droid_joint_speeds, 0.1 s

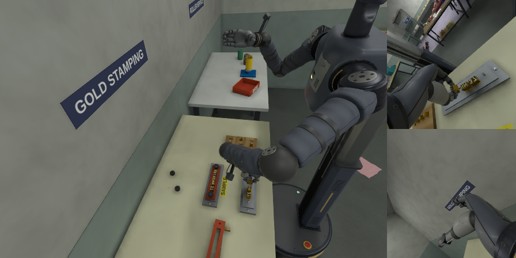R joints 24 39 -9 140 58 -33 95, 433 -83 1457, 5 98 17, 98 -9 20, 96, tips 15 -12 123, 21 106 124, 4 106 125, -13 107 122, -28 104 102. L joints 70 46 -114 95 106 -74 -141, 334 236 921, -1 -14 -99, 100 -1 0, 4, tips 15 -33 124, 16 -59 125, 7 -45 62, -10 -42 56, -22 -42 51. Torso joints 891. Base. Camera 396 820 1726, 23 -73 -65, -97 -23 -9

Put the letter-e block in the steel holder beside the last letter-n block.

[0.00, 0.00, 0.00, 0.00, 0.00, 0.00, 0.00, 0.00, 0.000, 0.000, 0.000, 0.000, 0.000, 0.000, 0.000, 0.000, 0.000, 0.000, 0.000, 0.000, 0.000, 0.000, 0.000, 0.00, 0.00, 0.00, 0.00, 0.00, 0.00, 0.00, 1.00, 0.000, 0.000, 0.000, 0.000, 0.000, 0.000, 0.000, 0.000, 0.000, 0.000, 0.000, 0.000, 0.000, 0.000, 0.000, 0.000, 0.000, 0.000, 0.00]
